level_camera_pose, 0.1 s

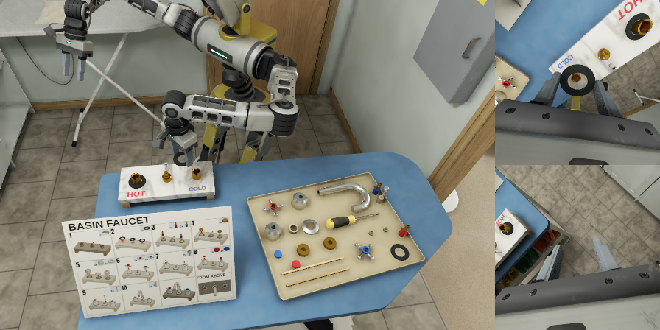R -556 745 1004, -20 88 -43, -90 0 43, 52. L -163 829 724, 1 100 0, -72 0 70, 57. Base. Camera 1040, 4 76 64, 100 -5 0
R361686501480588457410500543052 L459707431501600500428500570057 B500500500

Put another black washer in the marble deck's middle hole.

L449711437501600500426500567048
